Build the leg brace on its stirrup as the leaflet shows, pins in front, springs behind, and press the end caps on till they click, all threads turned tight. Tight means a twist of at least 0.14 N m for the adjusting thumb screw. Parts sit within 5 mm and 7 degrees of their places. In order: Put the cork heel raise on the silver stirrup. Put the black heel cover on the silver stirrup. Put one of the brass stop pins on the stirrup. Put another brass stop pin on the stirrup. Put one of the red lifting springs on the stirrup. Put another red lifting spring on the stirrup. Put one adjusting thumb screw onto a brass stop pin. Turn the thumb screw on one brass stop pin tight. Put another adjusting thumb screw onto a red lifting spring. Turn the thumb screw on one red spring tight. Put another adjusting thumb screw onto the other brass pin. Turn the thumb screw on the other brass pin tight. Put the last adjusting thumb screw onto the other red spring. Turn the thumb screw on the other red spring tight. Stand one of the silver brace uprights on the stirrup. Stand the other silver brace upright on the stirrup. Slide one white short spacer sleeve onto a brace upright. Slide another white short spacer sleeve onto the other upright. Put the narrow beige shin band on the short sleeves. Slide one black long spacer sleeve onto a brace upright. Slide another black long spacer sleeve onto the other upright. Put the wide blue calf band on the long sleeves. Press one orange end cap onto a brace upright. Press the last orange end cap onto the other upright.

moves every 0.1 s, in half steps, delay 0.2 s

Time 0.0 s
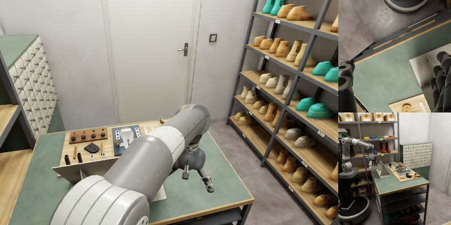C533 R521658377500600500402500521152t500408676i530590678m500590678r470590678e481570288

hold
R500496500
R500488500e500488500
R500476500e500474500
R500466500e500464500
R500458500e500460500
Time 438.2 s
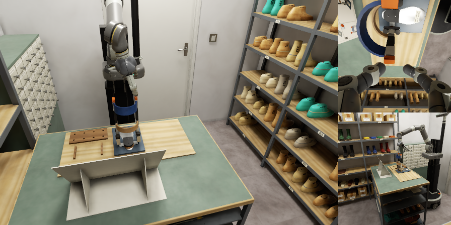C533 R460621492521597508474498596034t500470676i530625657m500527678r470625657e425531583

R437456597491498525500
R443470585493498522500
R451486567498500515500
R466504545
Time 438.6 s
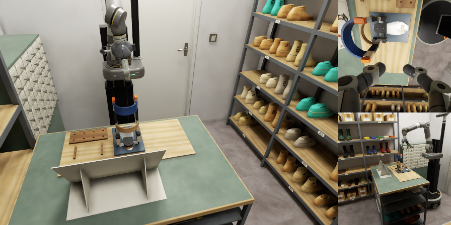C533 R447611511506600501473501596034t500470676i530625657m500527678r470625657e418522607

R482514525501500504500
R493512510501500504500
hold
hold
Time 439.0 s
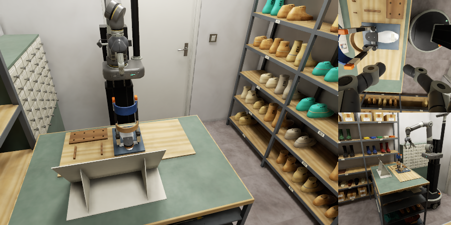C533 R440612520501600499474501596034t500470676i530625657m500527678r470625657e415521614

hold
hold
hold
hold
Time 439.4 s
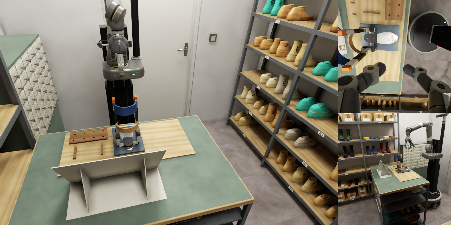C533 R440612520500600500474500596034t500470676i530625657m500527678r470625657e416521613

hold
hold
hold
hold
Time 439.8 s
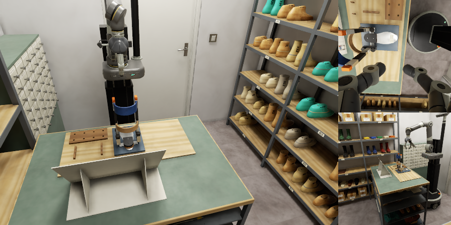C533 R440612520500600500474500596034t500470676i530625657m500527678r470625657e416521613

hold
hold
hold
hold
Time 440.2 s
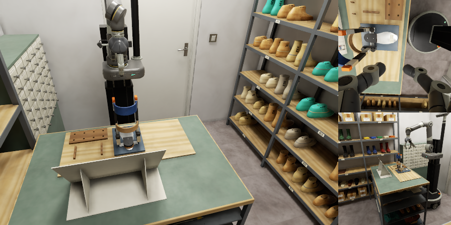C533 R440612520500600500474500596034t500470676i530625657m500527678r470625657e416521613

done
